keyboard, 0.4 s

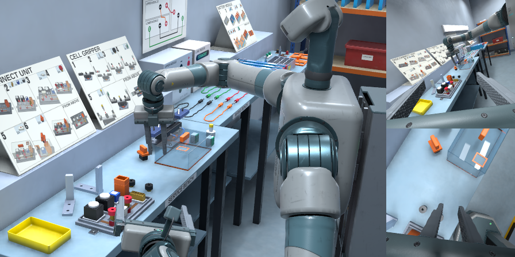R -90 738 1717, 8 98 19, 100 -7 -5, 37. L -64 595 1060, -11 7 99, 98 18 10, 128. Base. Camera 868, 2 36 93, 100 -4 0

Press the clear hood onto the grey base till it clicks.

R> d33 r1 w92 i5 e7
